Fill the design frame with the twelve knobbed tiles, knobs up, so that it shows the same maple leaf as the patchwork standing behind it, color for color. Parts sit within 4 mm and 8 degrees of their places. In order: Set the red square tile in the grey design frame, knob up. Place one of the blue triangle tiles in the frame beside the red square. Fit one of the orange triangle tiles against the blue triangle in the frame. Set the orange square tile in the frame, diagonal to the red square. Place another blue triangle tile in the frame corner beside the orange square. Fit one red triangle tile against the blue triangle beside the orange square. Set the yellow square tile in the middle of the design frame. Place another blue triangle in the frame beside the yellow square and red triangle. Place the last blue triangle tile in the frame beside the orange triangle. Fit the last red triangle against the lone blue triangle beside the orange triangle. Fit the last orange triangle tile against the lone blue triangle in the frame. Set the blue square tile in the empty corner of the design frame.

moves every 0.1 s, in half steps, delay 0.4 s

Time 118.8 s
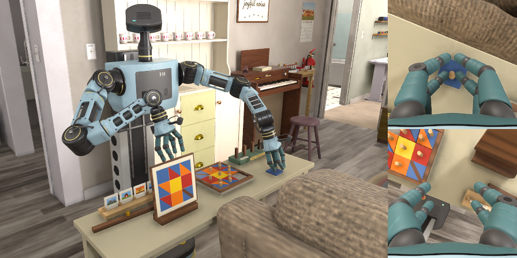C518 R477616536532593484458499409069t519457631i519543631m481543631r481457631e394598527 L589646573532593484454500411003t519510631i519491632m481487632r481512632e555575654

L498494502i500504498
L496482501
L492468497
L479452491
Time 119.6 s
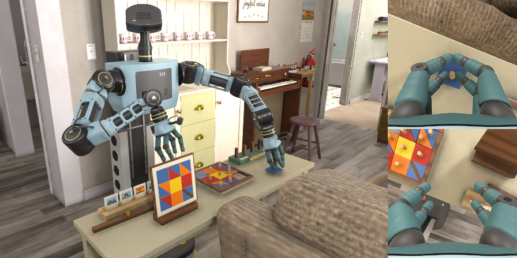C518 R477616536532593484458499409069t519457631i519543631m481543631r481457631e394598527 L589643573532593483454500411000t519508630i519494630m481488632r481512631e555574655

L393486454
L391500454
L391504454
L397508456
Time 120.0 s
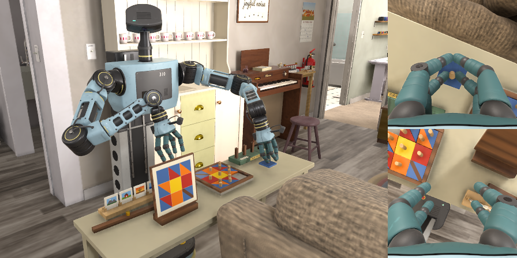C518 R477616536532593484458499409069t519457631i519543631m481543631r481457631e394598527 L578633568532593483454500411000t519508630i519494630m481488632r481512631e555572653

L406508460
L427508468
L448506479
L473504490
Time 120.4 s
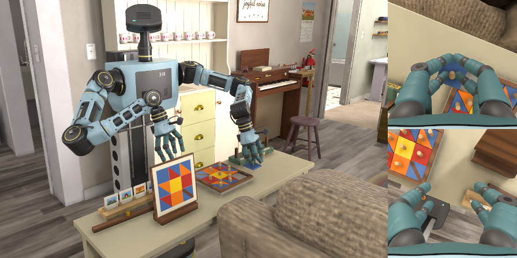C518 R477616536532593484458499409069t519457631i519543631m481543631r481457631e394598527 L560633560532593484453501412000t519508630i519494630m481488632r481512631e554573645

hold
hold
L500498502
hold
